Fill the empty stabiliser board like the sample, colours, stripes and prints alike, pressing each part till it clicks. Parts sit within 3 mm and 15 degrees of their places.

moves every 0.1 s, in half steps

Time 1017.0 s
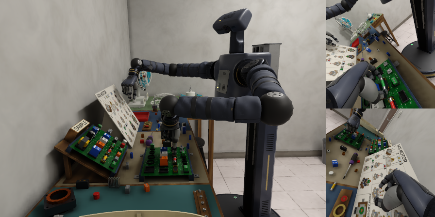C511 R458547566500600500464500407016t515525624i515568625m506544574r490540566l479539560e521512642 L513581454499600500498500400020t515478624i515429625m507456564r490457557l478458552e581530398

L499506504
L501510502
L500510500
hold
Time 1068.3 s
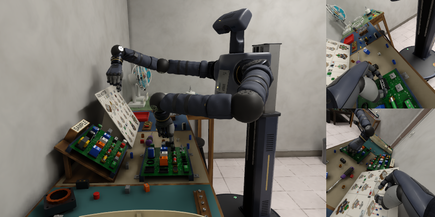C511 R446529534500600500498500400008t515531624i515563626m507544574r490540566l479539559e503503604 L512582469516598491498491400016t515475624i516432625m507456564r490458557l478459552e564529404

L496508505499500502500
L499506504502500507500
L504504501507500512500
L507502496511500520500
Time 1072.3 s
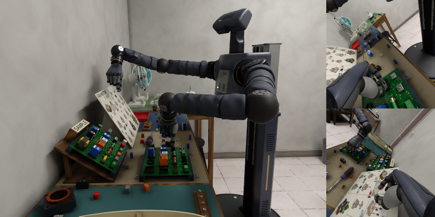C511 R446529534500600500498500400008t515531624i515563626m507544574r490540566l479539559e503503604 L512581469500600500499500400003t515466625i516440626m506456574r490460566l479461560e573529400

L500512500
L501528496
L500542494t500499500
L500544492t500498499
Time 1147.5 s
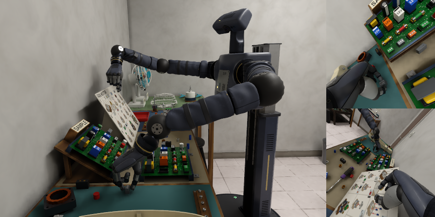C511 R446529534500600500498500400008t515531624i515563626m507544574r490540566l479539559e503503604 L474590402500600500600500501005t515467624i515438625m507457575r490460566l479461560e574516398

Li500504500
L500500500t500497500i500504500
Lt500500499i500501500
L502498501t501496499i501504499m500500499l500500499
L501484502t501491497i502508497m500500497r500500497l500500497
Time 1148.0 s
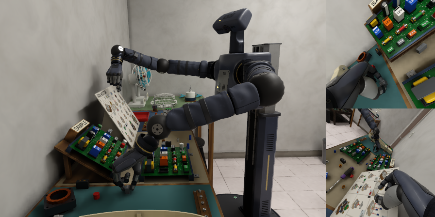C511 R446529534500600500498500400008t515531624i515563626m507544574r490540566l479539559e503503604 L474590402500600500600500501003t515466624i516440626m507457575r490460566l479461560e574516398

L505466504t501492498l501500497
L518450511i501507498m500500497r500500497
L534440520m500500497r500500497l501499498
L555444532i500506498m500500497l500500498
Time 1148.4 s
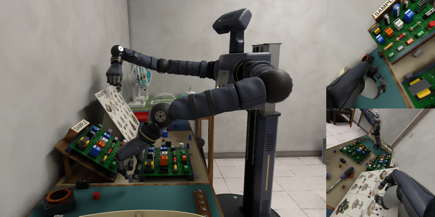C511 R446530534500600500498500400008t515531624i515563626m507544574r490540566l479539559e503503604 L478580405499600499600501501001t515465624i516441625m507456571r490460562l479460556e580513396

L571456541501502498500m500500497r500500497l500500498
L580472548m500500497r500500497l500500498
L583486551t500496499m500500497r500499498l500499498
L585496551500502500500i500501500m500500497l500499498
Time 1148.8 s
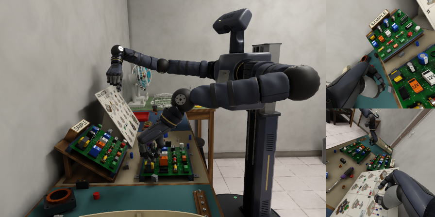C511 R446529534500600500498500400008t515531624i515563626m507544574r490540566l479539559e503503604 L493573414500600499600500501000t516459622i517446623m507456567r491460559l479460554e596512393

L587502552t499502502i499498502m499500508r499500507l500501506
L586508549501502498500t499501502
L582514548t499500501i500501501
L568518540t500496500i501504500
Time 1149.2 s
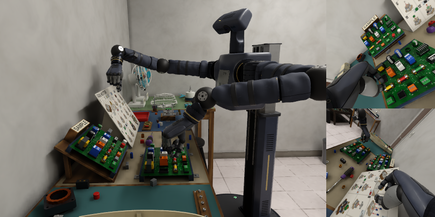C511 R446529534500600500498500400008t515531624i515563626m507544574r490540566l479539559e503503604 L514574426500600499600500500000t515461624i516445625m506456574r490460565l478461559e611512394

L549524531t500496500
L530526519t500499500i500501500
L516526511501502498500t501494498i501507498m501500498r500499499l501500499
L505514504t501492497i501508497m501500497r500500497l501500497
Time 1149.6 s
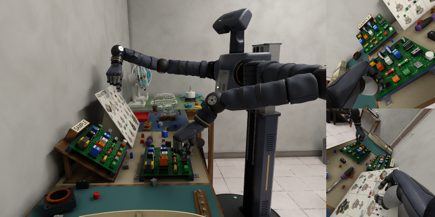C511 R446529534500600500498500400008t515531624i515563626m507544574r490540566l479539559e503503604 L521579431500600499600500499000t515459625i517446626m506456575r490460565l478461559e615512394

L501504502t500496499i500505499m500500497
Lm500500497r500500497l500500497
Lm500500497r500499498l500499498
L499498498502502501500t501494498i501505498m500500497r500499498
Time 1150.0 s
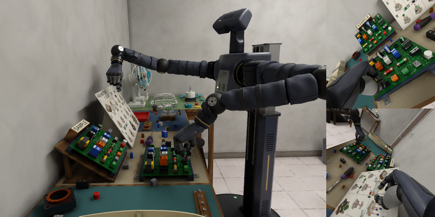C511 R446529534500600500498500400008t515531624i515563626m507544574r490540566l479539559e503503604 L522580431501600499600499499000t515459625i516448626m506456570r490460562l479461556e615512394

L492484491506508500500r500499499e509504505
L484470485513516499500e507504504
L472470475517522499500t500499499i500500499m500500501r500500501l500500501e494500498
L459476468520526497500t500507500i499493500m500500504r500500502l500501502e472498496
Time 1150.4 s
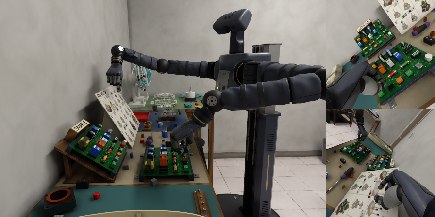C511 R446529534500600500498500400008t515531624i515563626m507544574r490540566l479539559e503503604 L518575428502600508599499488000t515458624i517447626m506456568r490459561l479460555e616513395

L450484463520526495500t500512500i499489500m500500506l500501504
L448492462520526495500t500512500i499489500m500501504r500500502l501501503
L448496462518526495500i499493500m500500502r500500502
L448500462518528495500t500503500r500500502
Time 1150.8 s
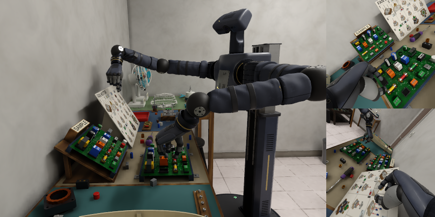C511 R446529534500600500498500400008t515531624i515563626m507544574r490540566l479539559e503503604 L507573420508597521595499468009t515470624i515436625m506457574r490459564l479461559e603513393

L450504463519528493500r500500502
L450510463519526491500e402502509
L450516463517526490500e396504520
L452524465515526492500
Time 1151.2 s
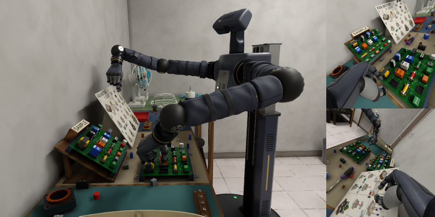C511 R446529534500600500498500400008t515531624i515563626m507544574r490540566l479539559e503503604 L497575412520592533586499449011t515471624i515435625m506456574r490459565l479461559e581513396

L462534473513524491500
L471538479513520491500
L480538484511518491500e406554559
L488538490507516491500e413556565
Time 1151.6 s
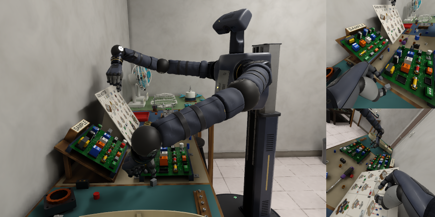C511 R446529534500600500498500400008t515531624i515563626m507544574r490540566l479539559e503503604 L490583408532587538576500435011t515471624i515435625m506456574r490459566l479461559e558523406

L499530496506510493500e435540554
L502512499503504497500
hold
hold
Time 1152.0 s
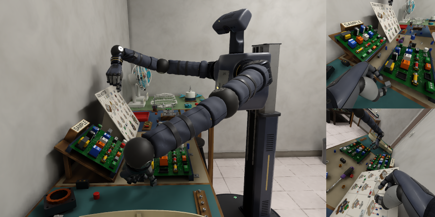C511 R446530534500600500498500400008t515531624i515563626m507544574r490540566l479539559e503503604 L490587408537585539572500431011t515471624i515435625m506456574r490459566l479461559e550528413

hold
hold
L505502504498496499500
L514504510498494499500t501495499i501504499m500500499
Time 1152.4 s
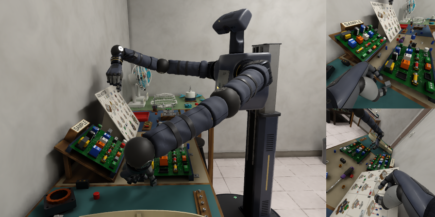C511 R446530534500600500498500400008t515531624i515563626m507544574r490540566l479539559e503503604 L490587408537585538573499432011t515471624i515435625m506456574r490459566l479461559e552527411

L516508511500494500500t501500500i500499500m499500500
L512516510t500496499i500503499m500500499
L506516508t500499501i500500501m500500501
L502512507t500497501i500502501
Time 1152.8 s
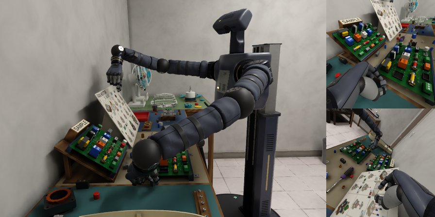C511 R446529534500600500498500400008t515531624i515563626m507544574r490540566l479539559e503503604 L493589410536585539575499434007t515469624i516437625m506456574r490459566l479461559e558527407

Lt500498501i500502501
L502500501t500495500i500505500
Lt499495500i500506500
hold
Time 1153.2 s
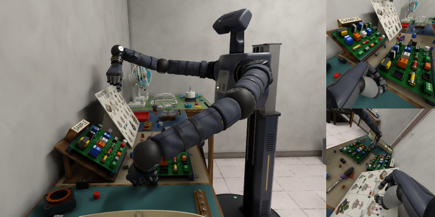C511 R446529534500600500498500400008t515531624i515563626m507544574r490540566l479539559e503503604 L493590411535585539575499434002t515465625i515440626m506456575r490459566l479461559e559528406

L500496500t500496498i501506498m500500499
L502484501500494500500t501491496i502509496m500500497r500500498l500499498
L504466501500488500500t502490496i502510496r500500497l501500497
L510444503499480502500m500500497l501500497
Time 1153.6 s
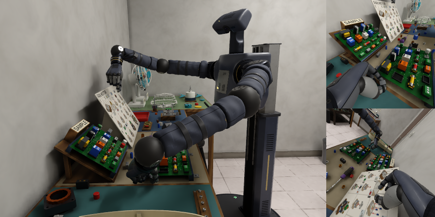C511 R446530534500600500498500400008t515531624i515563626m507544574r490540566l479539559e503503604 L493586411534585541578499437001t515465624i516442625m506456572r490459564l479461558e563525404

L518432509499472502500t501491498m500500497r500500497l501500497
L536430521500468500500i501508498m500500497r500500497
L553438532502466501500m500500497l500500498
L567460542502466501500m500500497r500500497l500500498
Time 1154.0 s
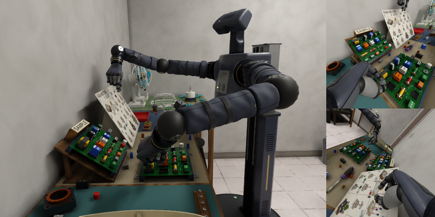C511 R446529534500600500498500400008t515531624i515563626m507544574r490540566l479539559e503503604 L500572415523585547590499457001t515464624i516441626m506456569r490460560l479461555e586517395

L575482551502466501500t501492498m500500497l500499498
L576502553502466501500m500500497r500499498
L574516552502468501500m500500497l500499499
L559532542502472501500r500499499l500499499
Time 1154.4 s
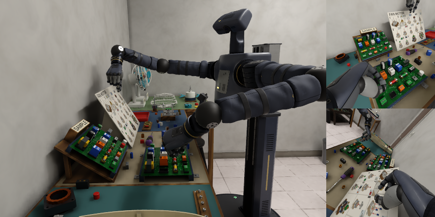C511 R446529534500600500498500400008t515531624i515563626m507544574r490540566l479539559e503503604 L516572426509585552598500483001t515465625i516441626m506456565r490459558l479460552e612512394

L540542528500476500500
L520540516501482498500
L509532507500488500500
L504518501500494500500
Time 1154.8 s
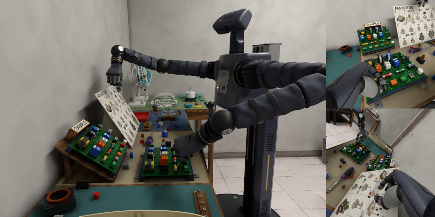C511 R446529534500600500498500400008t515531624i515563626m507544574r490540566l479539559e503503604 L521580430501585553600500497001t515465625i516441626m506456564r490459557l479459552e619511395

hold
hold
L500502500501486496500t503483494i503516494m500500501r499499501l500500501
L500506500500472492500t504472488i505527487
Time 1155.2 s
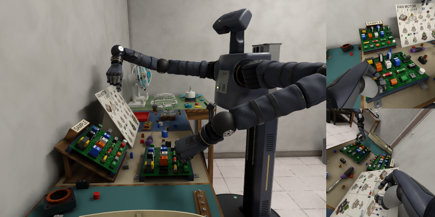C511 R446529534500600500498500400008t515531624i515563626m507544574r490540566l479539559e503503604 L522581430500585553600499503001t515464625i516441626m506456564r490458558l478459552e619510395

L501508502500480494500t506465482i507535481r500499500
L499506502t505465482i506535480m500499499r500499498l500500499
L500506500m500499498
L501508498l500499499
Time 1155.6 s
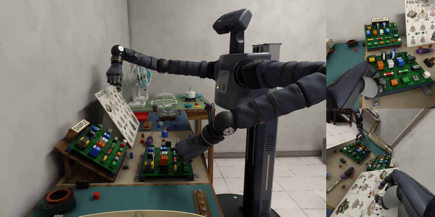C511 R446529534500600500498500400008t515531624i515563626m507544574r490540566l479539559e503503604 L522582430497585553599496512000t515463624i516442626m507455564r490457557l478459552e619510395

L500514500
L500518500500504500500
L500518500500512500500
L498514499500518500500
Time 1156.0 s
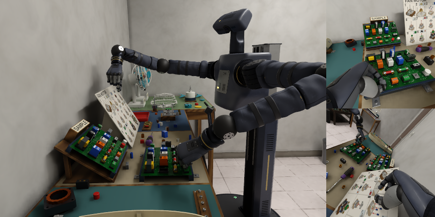C511 R446529534500600500498500400008t515531624i515563626m507544574r490540566l479539559e503503604 L522585430499585553600497507000t515463624i516442626m507455563r490457556l478458551e618511395

L498522499500518500500
L500530500501516498500
L502530501499510498500
hold
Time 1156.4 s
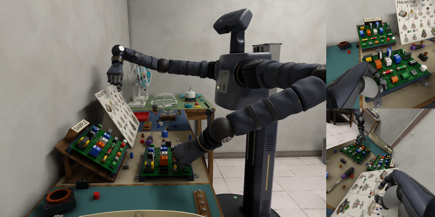C511 R446529534500600500498500400008t515531624i515563626m507544574r490540566l479539559e503503604 L521585430503585553600498497000t518465624i517444625m507455563r490457556l478458551e615512394

L504528501499502496500
hold
hold
L504510501499496496500
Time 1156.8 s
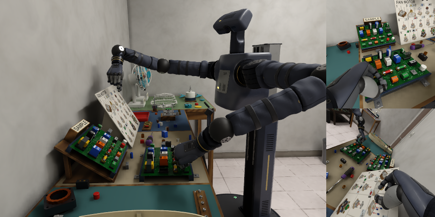C511 R446529534500600500498500400008t515531624i515563626m507544574r490540566l479539559e503503604 L521585430504585553600498497000t518465625i517444625m507455563r490457556l478458551e615512394

L503496503499492496500
L501494502
L502496501500498500500
hold
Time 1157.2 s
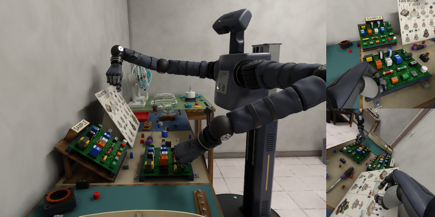C511 R446529534500600500498500400008t515531624i515563626m507544574r490540566l479539559e503503604 L521584430503585553600496500000t516464624i516443625m507455563r490457556l478458551e616511395

hold
L500496500500496500500t504465483i506532482r500500499
L502492501500492500500t505467484i506531484
L502482501500494500500t504468485i505530485
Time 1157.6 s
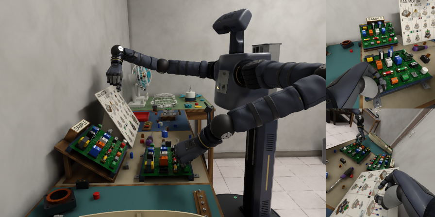C511 R446529534500600500498500400008t515531624i515563626m507544574r490540566l479539559e503503604 L521583430501585553600496503000t516464624i516443625m507455563r490457556l478458551e617511395

L502478501t504469486i505529485e512502501
L500484500500498500500t504470486
Lt504470487i505528486
L500500500500500500500
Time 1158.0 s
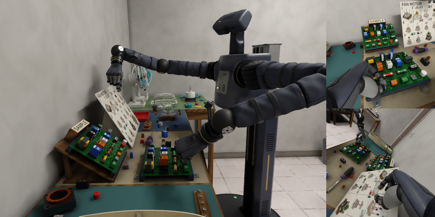C511 R446529534500600500498500400008t515531624i515563626m507544574r490540566l479539559e503503603 L522580430501585553600496505000t516464624i517443625m507455563r490457556l478458551e619511395

hold
L499502502498500499500t505468484i506531483
L499508504490496491500t505465482i507534481
L497512503484492483500
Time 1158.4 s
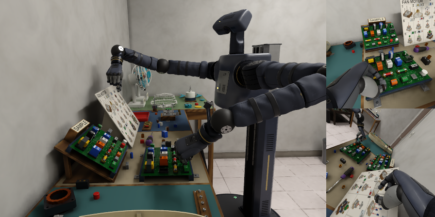C511 R446529534500600500498500400008t515531624i515563626m507544574r490540566l479539559e503503603 L522581430501586552600495506000t516464624i516443625m507455563r490457556l478458551e618511395

L496510501489494488500t506465482i507534480
L498508499
L500508500498498499500
L502508499
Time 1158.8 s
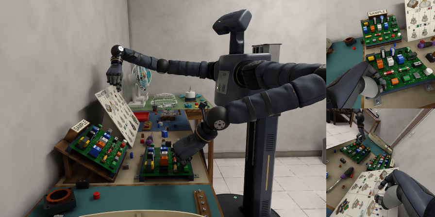C511 R446529534500600500498500400008t515531624i515563626m507544574r490540566l479539559e503504603 L521583430506589546599488510000t517464624i516443625m507455563r490457556l478458551e616511395

L502514499500502500500
L501522498500506500500
L501526498501512498500
L502526501501516498500t501465482i507534481
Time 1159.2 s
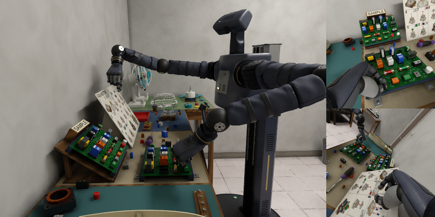C511 R446529534500600500498500400008t515531624i515563626m507544574r490540566l479539559e503503603 L521584430507589546599489506000t520463624i516443625m507455563r490457556l478458551e615512394

L501532502501518498500
L501538502499518498500
L501538502
L503538503499504498500
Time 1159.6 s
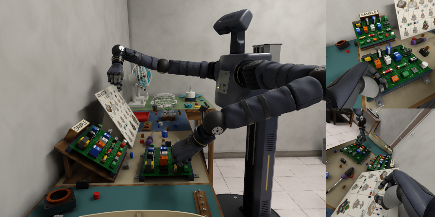C511 R447529534500600500498500400008t515531624i515563626m507544574r490540566l479539559e503504603 L521585430511589545599490495000t523463624i516443625m507455563r490457556l478458551e612513394

hold
hold
L503516503499496498500
L503498503499492496500
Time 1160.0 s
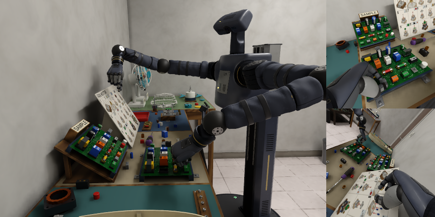C511 R446529534500600500498500400008t515531624i515563626m507544574r490540566l479539559e503504603 L521585430511589545599490495000t523462623i516442626m507455563r490457556l478458551e613513394

L501496502499492498500
L501496502
hold
hold
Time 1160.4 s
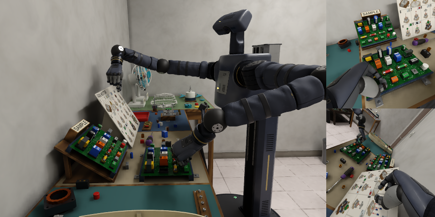C511 R446529534500600500498500400008t515531624i515563626m507544574r490540566l479539559e503504603 L521584430511589545599488499000t521462624i516442626m507455563r490457556l478458551e614512394

L500512500500496500500t500465482i508536479
L502524501500490500500
L504524501500486500500t500464481i508536479
L504526501501484498500
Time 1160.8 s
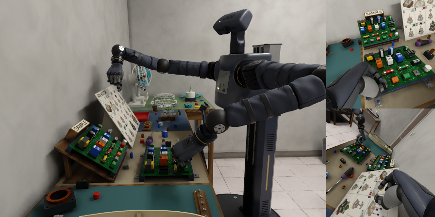C511 R447529534500600500498500400008t515531624i515563626m507544574r490540566l479539559e503503603 L521585430507589546599490505000t522462624i516442626m507455563r490457556l478458551e615512394

L504534501499484498500
L504540501499486498500
L504542501499492496500
hold
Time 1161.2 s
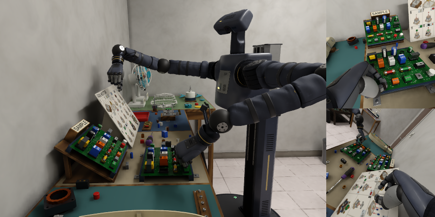C511 R447529534500600500498500400008t515531624i515563626m507544574r490540566l479539559e503503603 L521585430502589546599491514000t521463624i516442625m507455563r490457556l478458551e616511395

hold
hold
L502518501497512495500t499464482i507535480
L499498502497522495500t499467484i507533482
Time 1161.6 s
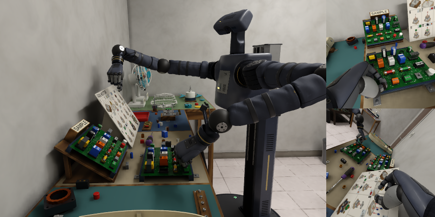C511 R447529534500600500498500400008t515531624i515563626m507544574r490540566l479539559e503504604 L521585430504589546599490510000t521462624i516442626m507455563r490457556l478458551e616512395

L498486501499516496500t498469485i506532483
L499476502500506500500t498470486i506531484
L504480501i506530485
Lt499471487i506529485
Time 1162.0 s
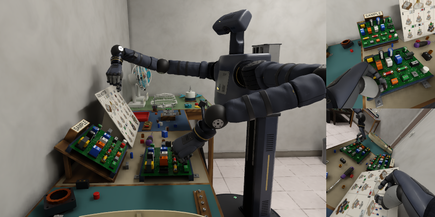C511 R446529534500600500498500400008t515531624i515563626m507544574r490540566l479539559e503504603 L521581430509589545599489503000t520463624i516442626m507455563r490457556l478458551e616511395

Li506529486
L498502499t499472487
Li506528486
hold
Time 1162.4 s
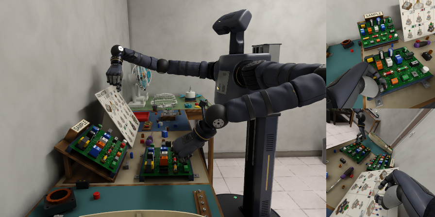C511 R446529534500600500498500400008t515531624i515563626m507544574r490540566l479539559e503503603 L521581430509589545599489503000t520463624i516442626m507455563r490457556l478458551e616511395

L500492494504500501500t498478491i504523490l500500499
L495480480507502504500t498482493i504519492
L487478457512502508500t497485495i502516494
L482486430518502509500t498486496i500514495l501500500
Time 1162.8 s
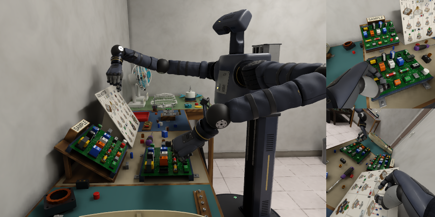C511 R446529534500600500498500400008t515531624i515563626m507544574r490540566l479539559e503503603 L520578427507587548600491502001t519464624i519442626m507455563r490457556l478458551e617511395

L481500413520504512500t500487496i499512496
L478516409521504512500t502488496i502510497
L481534422521504512500t502489496
L487552444520504512500t502490497i502509497
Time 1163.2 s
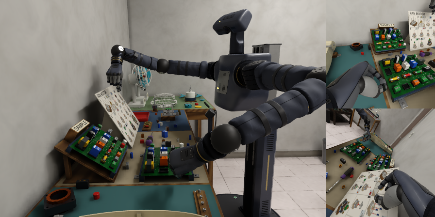C511 R446529534500600500498500400008t515531624i515563626m507544574r490540566l479539559e503504603 L516581407501578563600501498001t518464625i516441626m507455563r490457556l478458551e610514394

L490552468514502510500i501509497
Re499500502 L496534486509500507500e477526500
L501522496505500504500t501491497i501508497e491524502
L502518499504500501500t500491497r500500501l500500501e497524503
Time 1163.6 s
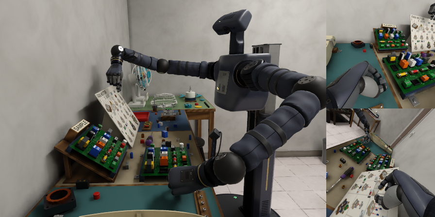C511 R446529534500600500498500400008t515531624i515563626m507544574r490540566l479539559e503504603 L514589403498572569600506497001t519464625i516441626m507455563r490457556l478458551e603520394

L500516500i501508498e496522501
L502518501502500501500m500500501
L500510500l501501500
hold
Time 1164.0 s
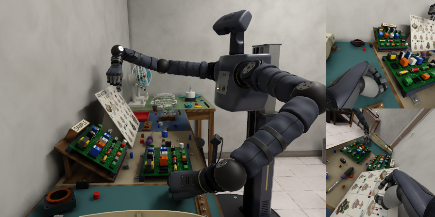C511 R446529534500600500498500400008t515531624i515563626m507544574r490540566l479539559e503504603 L514591403497571571600507497001t520464624i516441626m507455564r490457557l478458551e603523394

hold
L498506499t499493498i501507498
Lt499497499i500503499
Lt500501500i500499500
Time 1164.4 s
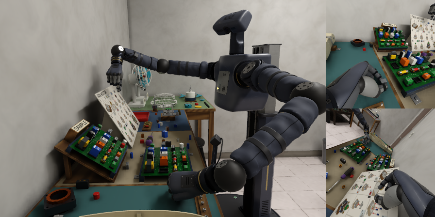C511 R446529534500600500498500400008t515531624i515563626m507544574r490540566l479539559e503504603 L514592403497571571600507497001t520464624i516441626m507455564r490457557l478459551e602524394

Lt500502500i500498500
Lt500503500i500497500
Lt500503500i499495500
Lt498505500i499493500m500500502r500501502l500501503
